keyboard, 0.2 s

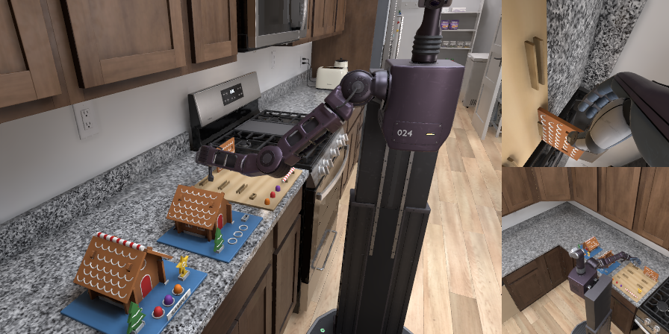R -165 536 1259, 44 43 79, -89 8 45, 28, tips 12 19 105, 18 60 105, 3 59 105, -11 60 102, -23 62 92. Base. Camera 1544, -1 41 91, 100 1 0

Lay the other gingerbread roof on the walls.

> a3 f10 w22 i5 q3 l4
